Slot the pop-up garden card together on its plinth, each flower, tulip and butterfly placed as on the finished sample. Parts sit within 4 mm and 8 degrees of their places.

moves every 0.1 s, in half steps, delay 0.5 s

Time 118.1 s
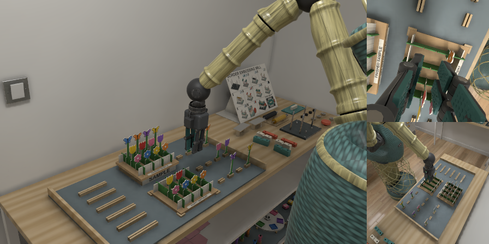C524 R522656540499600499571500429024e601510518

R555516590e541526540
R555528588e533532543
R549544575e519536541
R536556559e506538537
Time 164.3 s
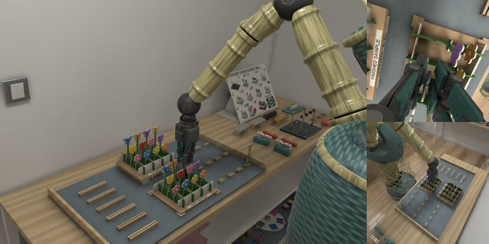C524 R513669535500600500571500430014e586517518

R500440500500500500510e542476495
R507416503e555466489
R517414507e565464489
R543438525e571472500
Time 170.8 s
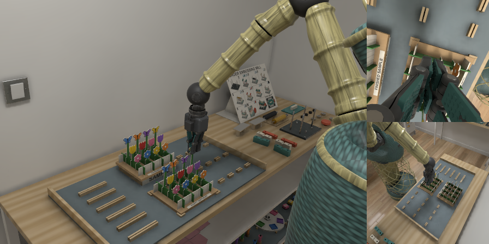C524 R522662544500600500571500430002e599514523

R500510500
R502510500
R502512498
R500512498
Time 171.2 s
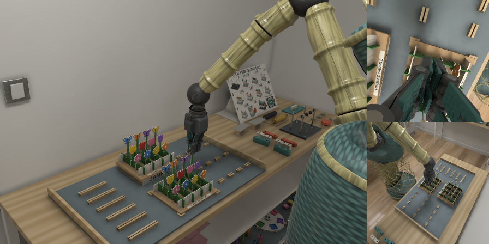C524 R522662544500600501571501430002e599514523

R498510500
R500510500
R500512500
R500510498
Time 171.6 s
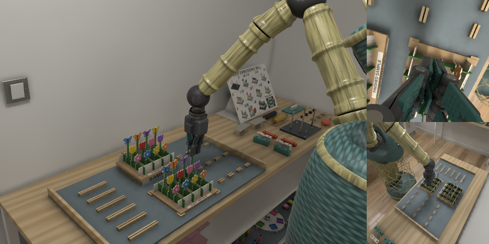C524 R522665544500600501571501430002e597515523

R500506498
hold
R500500500
R500500500500500500510
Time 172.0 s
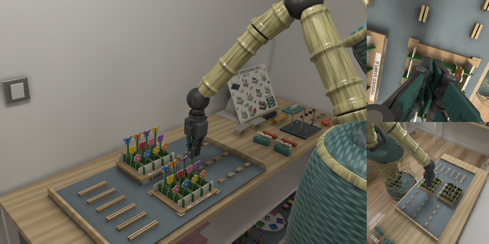C524 R522667544500600501571501430002e596516523

R500500500500500500508
hold
hold
hold
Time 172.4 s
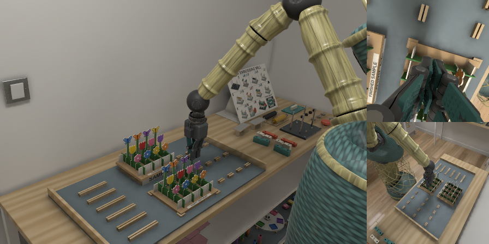C524 R522669543500600501571501430002e594517524

hold
hold
hold
hold
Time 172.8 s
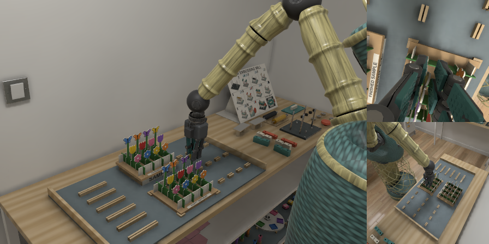C524 R522669544500600501571501430014e594517524

hold
hold
R500496500
R500470500e522488496
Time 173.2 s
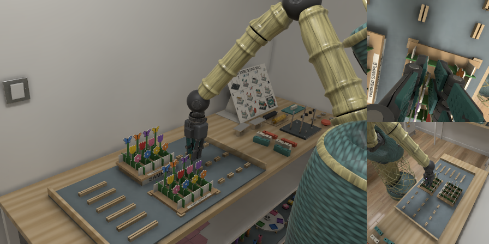C524 R522669544500600501571501430014e594517524

R500440498500500500540e539476490
R500414498500500500540e552466483
R497402496500500500540e555464479
R492398491500500498540e552466473
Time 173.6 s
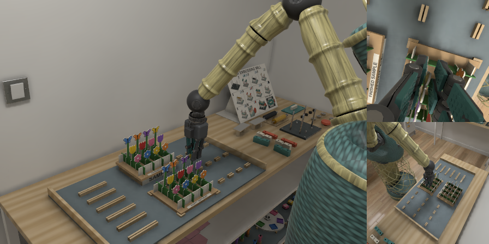C524 R522669544500600501571501430014e594517524

R488398486500500498540e546468470
R477406471500500500540e527472467
R465418457500500500520e508474464
R449450439e478484463
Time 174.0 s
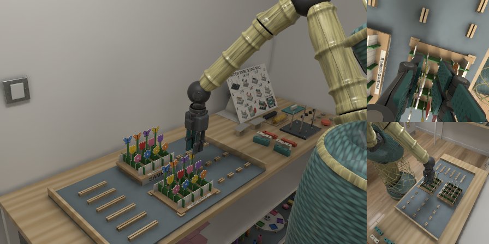C524 R522660544500600501571501430024e602512521

R437480427e453492463
R435500428
R445512436
R469526461498500500500
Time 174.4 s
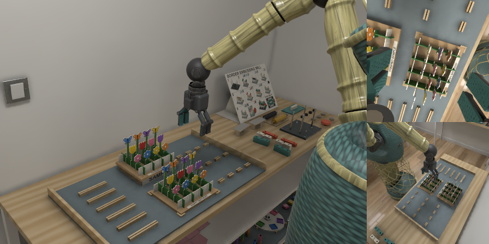C524 R519636540499600501571501430108e611505515

R492534487
R502526502
hold
R500500498
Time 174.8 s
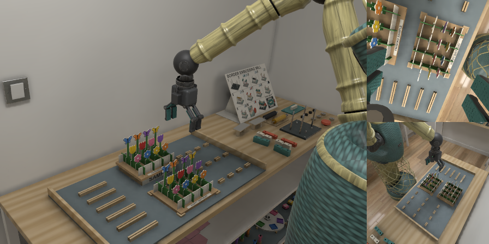C524 R507629527500600501571501430112e603502506

hold
hold
hold
hold
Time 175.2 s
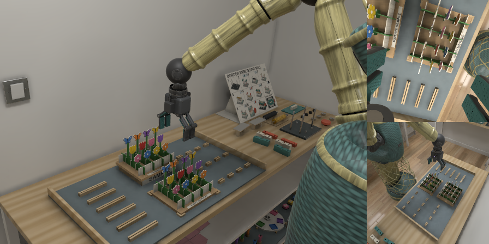C524 R503635522500600500571500430112e597504505

hold
hold
hold
hold
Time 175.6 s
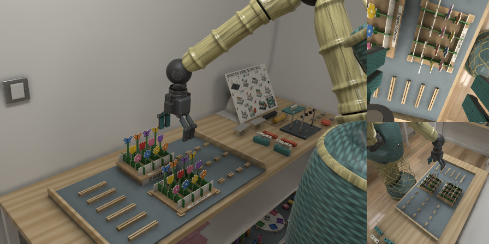C524 R503635521500600500571500430112e597504505

hold
hold
R500500500
hold
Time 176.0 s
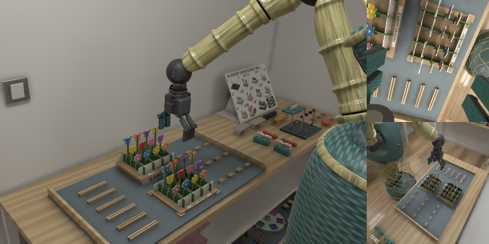C524 R503635521500600500571500430112e597504505

hold
hold
hold
hold
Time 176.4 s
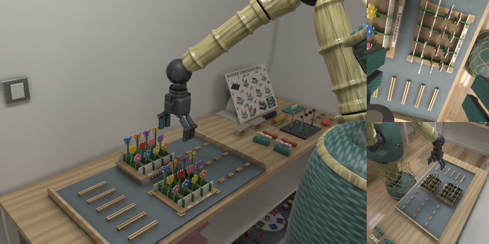C524 R503635522500600500571500430112e597504505

done
